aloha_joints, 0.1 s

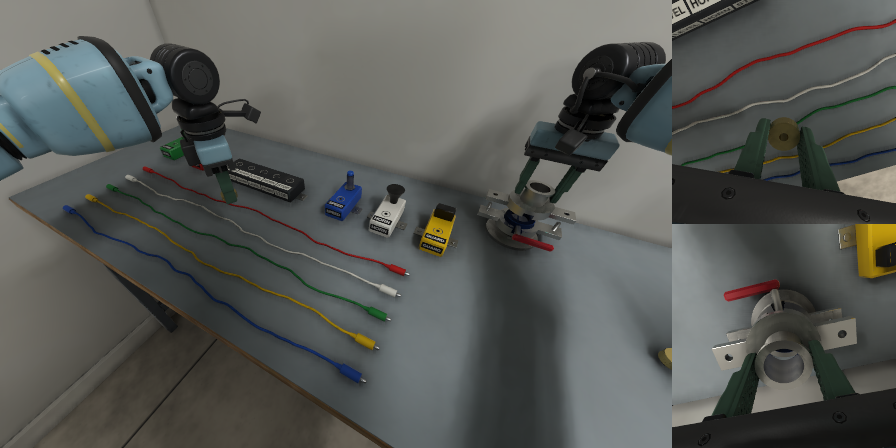R joints 134 36 -101 53 -80 93 -138, 661 -368 117, 0 0 -100, 44 90 0, 50. L joints 132 33 -95 71 98 -93 159, 629 242 114, 1 -1 -100, -86 -51 0, 29. Torso joints 338. Base. Camera 220 4 423, 73 4 -69, 6 -100 0
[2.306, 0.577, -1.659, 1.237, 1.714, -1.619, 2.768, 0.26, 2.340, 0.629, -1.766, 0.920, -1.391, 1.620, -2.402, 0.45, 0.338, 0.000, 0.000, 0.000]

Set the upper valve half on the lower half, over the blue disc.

[2.306, 0.579, -1.658, 1.241, 1.714, -1.619, 2.770, 0.16, 2.334, 0.630, -1.766, 0.928, -1.394, 1.613, -2.397, 0.36, 0.338, 0.000, 0.000, 0.000]
